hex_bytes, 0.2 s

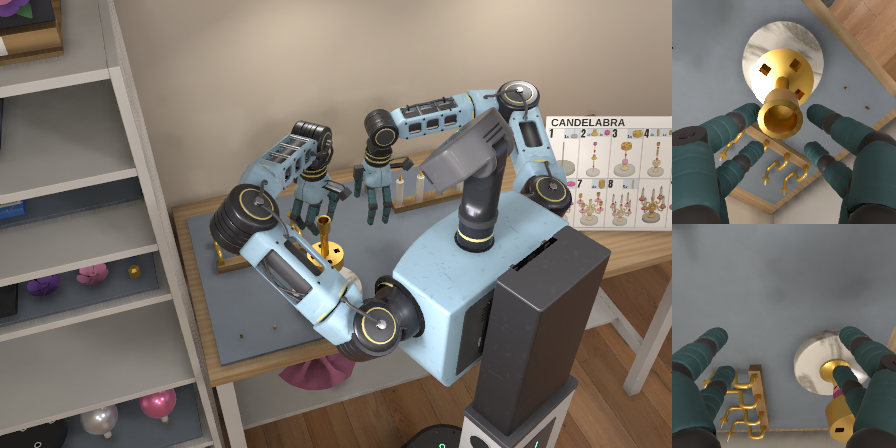R 57 1107 1262, -10 100 -3, 28 0 -96, 88, tips 19 -52 131, 19 52 132, -19 51 131, -19 -52 132. L -71 1031 1128, 0 100 0, -55 0 -83, 35, tips 18 26 131, 19 -26 131, -19 -25 131, -19 26 131. Base. Camera 1285, -2 68 73, 100 3 0

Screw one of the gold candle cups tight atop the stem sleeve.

80080080080080080034B8008008008008008008008008008008008008007FD7FC800800800C478007CC7FD8008407FA80083B7FD8007CA7FC800800800
